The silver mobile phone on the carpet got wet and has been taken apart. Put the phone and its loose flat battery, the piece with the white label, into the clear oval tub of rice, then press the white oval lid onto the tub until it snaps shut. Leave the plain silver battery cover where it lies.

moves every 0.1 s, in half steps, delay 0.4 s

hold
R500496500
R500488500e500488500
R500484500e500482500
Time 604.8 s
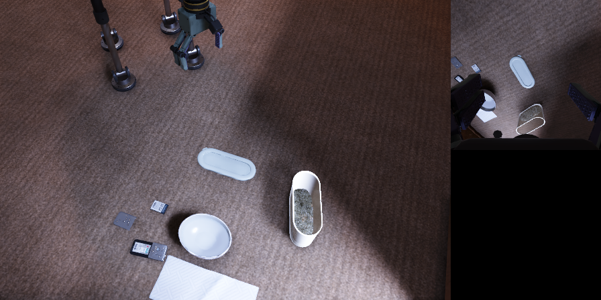C557 R480668441500600492576506565120e390605445

R500488500e500486500
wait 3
R502498498500502500500
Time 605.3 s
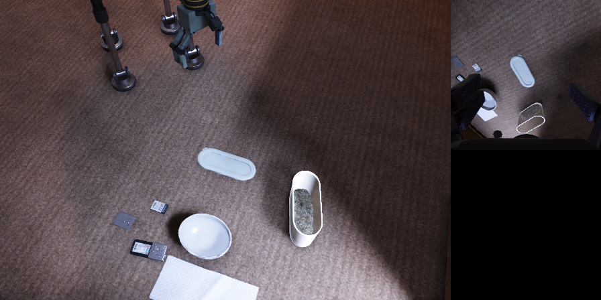C557 R480666441500600492576506565120e390603445

R506496496498504498500
R512494492498508496500
R518492486496514494500
R524488478496520492500
R528484474494524488500
R532480470494528488500e514516510
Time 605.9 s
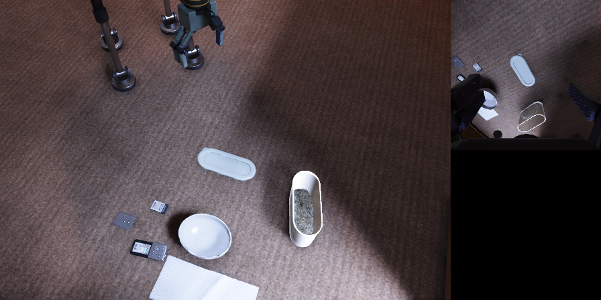C557 R482665440501600491578505563120e391604446

R534476464494532486500e518518510
R536474458494536484500e520522514
R538470454494542480500e522528518
R538466450494548478500e526530520
R534462444494554476500e528532524
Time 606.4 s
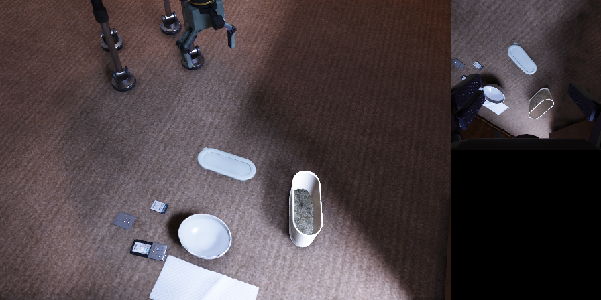C557 R489660432508599486590499543120e395608448

R528460440496558474500e530530526
R524456436496564472500e534532530
R516456434498566472500e538534532
R506458430500572470500e542534534
R496460430502576468500e544532536
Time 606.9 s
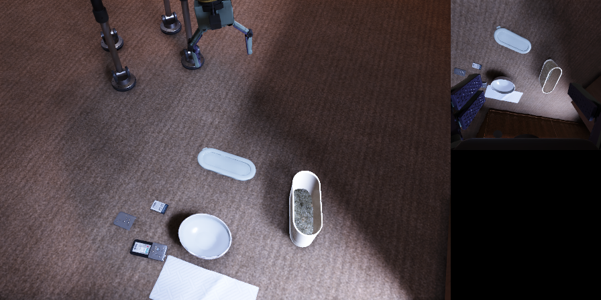C557 R498651418519595475598481499120e402616454

R486462428506582466500e548532540
R472468430508586464500e552532542
R458476436510590464500
R446486442512592464500
R434496448516598462500e562524552
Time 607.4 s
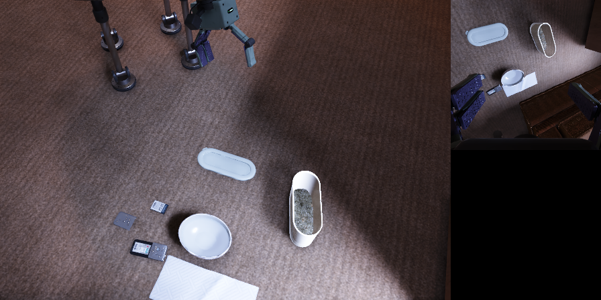C557 R499640400523590463567457439120e414625463

R422512460520602464500e568522556
R416528474522598466500e570518558
R420544486518576476500e570514558
R452544488506520492500
R488532486494470508500
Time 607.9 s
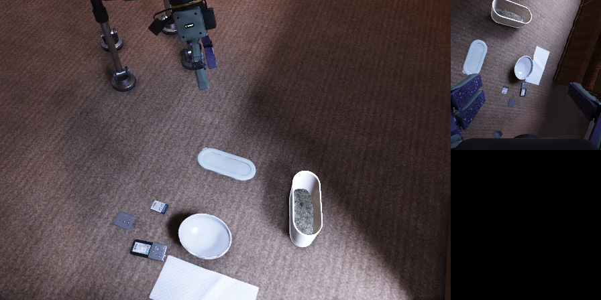C557 R483637386518588457481460410120e430632475

R514516482486444516500
R524508482480436518500
R522506480478436518500
R524504480476434518500e516500506
R522504478474436520500e516500504
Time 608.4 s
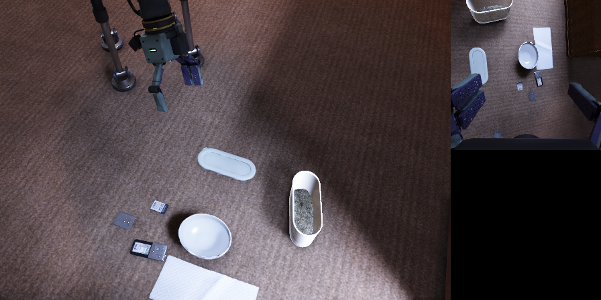C557 R474646382519589458469465411120e441634484

R522500470468436520500e520500504
R508498462468448518500e514500498
R474492452476480506500e512498494
R426488438486520492500e512498490
R390486432494556478500e512496488
